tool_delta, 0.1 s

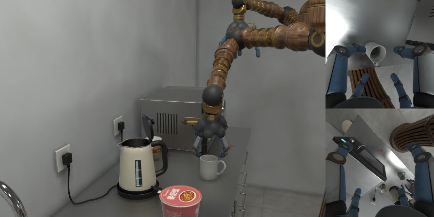R 412 116 1752, 0 100 0, -33 0 -94, 195, tips 0 -110 179, 109 0 179, 0 109 179, -109 0 179. L 197 476 1288, 5 88 48, -64 -34 69, 113, tips 0 66 179, 66 0 179, 0 -66 179, -66 0 179. Camera 644, 0 23 97, 100 2 0

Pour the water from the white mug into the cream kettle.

R500500500500500500500 L497502518498499497501t500500500i500500500m500500500r500500500
